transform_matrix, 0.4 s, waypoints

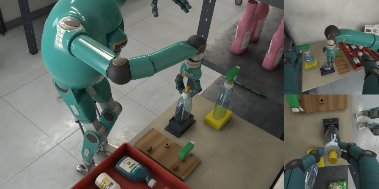R 546 -151 209, 0 1 -100, -95 33 0, 27, tips 0 -22 145, 12 21 146, -12 23 146. L 406 -46 494, 71 -56 -42, -60 -80 5, 126, tips 0 75 145, 12 -74 147, -12 -74 147. Base. Camera 723 -1152 1090, -26 69 -68, 92 40 6
right matrix: -0.327 -0.945 0.003 0.546 -0.945 0.327 0.008 -0.151 -0.008 0.000 -1.000 0.209; gripper: 0.027; thumb: 0.000 -0.022 0.145; index: 0.012 0.021 0.146; middle: -0.012 0.023 0.146
left matrix: 0.367 -0.595 0.715 0.406 -0.219 -0.802 -0.556 -0.046 0.904 0.047 -0.425 0.494; gripper: 0.126; thumb: 0.000 0.075 0.145; index: 0.012 -0.074 0.147; middle: -0.012 -0.074 0.147
base: 0.000 0.000 0.000

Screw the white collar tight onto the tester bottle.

right matrix: -0.943 -0.332 0.000 0.545 -0.332 0.943 0.003 -0.150 -0.001 0.003 -1.000 0.209; gripper: 0.013; thumb: 0.000 -0.002 0.137; index: 0.012 0.006 0.141; middle: -0.012 0.006 0.141
